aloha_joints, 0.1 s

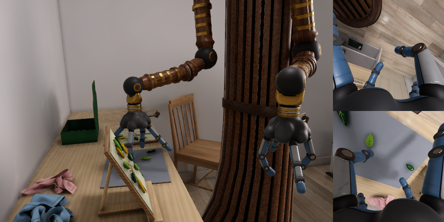R joints 67 -11 -63 88 -10 -83 -43, 490 -181 92, -1 0 -100, 77 64 -1, 114, tips 0 -67 179, 143 0 160, 0 67 179, -146 0 157. L joints 5 -26 18 111 8 -87 -65, 302 397 143, 0 0 -100, -73 68 0, 56, tips 0 38 179, 146 0 157, 0 -38 179, -146 0 158. Torso joints 713. Base. Camera 1084 837 545, -58 -78 -23, -80 60 -3
[0.085, -0.447, 0.312, 1.944, 0.133, -1.517, -1.129, 0.28, 0.000, 0.038, 0.179, 0.146, 0.000, 0.157, 0.000, -0.038, 0.179, -0.146, 0.000, 0.158, 1.168, -0.193, -1.094, 1.532, -0.172, -1.453, -0.759, 0.59, 0.000, -0.067, 0.179, 0.143, 0.000, 0.160, 0.000, 0.067, 0.179, -0.146, 0.000, 0.157, 0.713, 0.000, 0.000, 0.000]

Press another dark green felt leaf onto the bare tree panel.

[0.085, -0.447, 0.312, 1.945, 0.133, -1.518, -1.129, 0.28, 0.000, 0.038, 0.179, 0.146, 0.000, 0.158, 0.000, -0.037, 0.179, -0.146, 0.000, 0.158, 1.181, -0.100, -1.286, 1.464, -0.087, -1.438, -0.653, 0.58, 0.000, -0.067, 0.178, 0.147, 0.000, 0.156, 0.000, 0.067, 0.179, -0.146, 0.000, 0.157, 0.712, 0.000, 0.000, 0.000]
